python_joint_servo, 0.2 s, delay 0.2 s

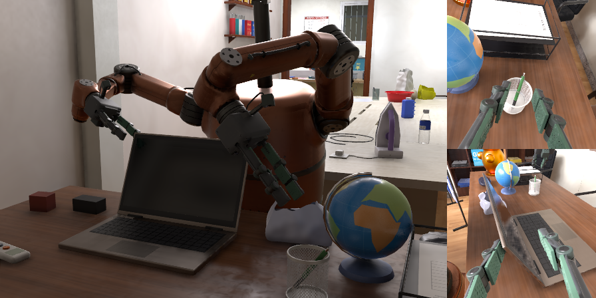R joints 102 128 -105 124 -12 54 -108, 457 -294 236, 30 85 -43, 94 -20 26, 60. L joints 131 42 -123 60 -85 93 -73, 764 290 211, 18 68 -72, 97 -26 0, 40. Torso joints 221. Camera 1645 553 476, -89 -40 -19, -41 91 0
right.servo_j([1.787, 2.232, -1.827, 2.166, -0.207, 0.940, -1.878])
right.gripper.move(0.060)
left.servo_j([2.292, 0.727, -2.144, 1.045, -1.484, 1.618, -1.283])
left.gripper.move(0.040)
torso.move(0.221)

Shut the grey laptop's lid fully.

right.servo_j([1.741, 1.936, -1.663, 1.887, -0.265, 0.883, -1.513])
left.servo_j([2.371, 0.670, -2.110, 0.950, -1.450, 1.734, -1.359])
left.gripper.move(0.070)
